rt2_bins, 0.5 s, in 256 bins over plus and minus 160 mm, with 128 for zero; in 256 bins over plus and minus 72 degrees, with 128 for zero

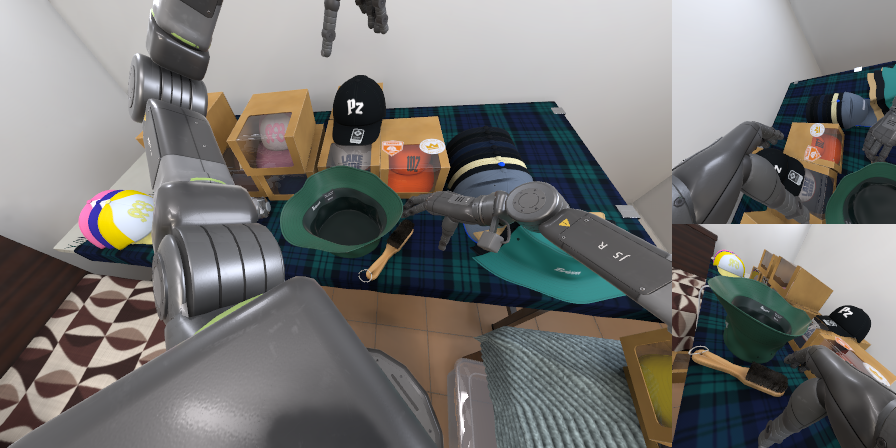R 423 236 66, -20 23 -95, -11 96 25, 96, tips 15 -12 123, 21 106 124, 4 106 125, -13 107 122, -28 104 102. L 409 446 419, 0 0 -100, -100 0 0, 96, tips 15 12 123, 21 -106 124, 4 -106 125, -13 -107 122, -28 -104 102. Camera 117 67 555, 25 53 -81, 80 -58 -13

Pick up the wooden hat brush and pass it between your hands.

0 123 134 116 127 129 128 0 128 128 128 128 128 128 128 128 128 128 128 128 128 128 128 128 128 128 128 128 128 0 128 128 128 128 128 128 128 128 128 128 128 128 128 128 128
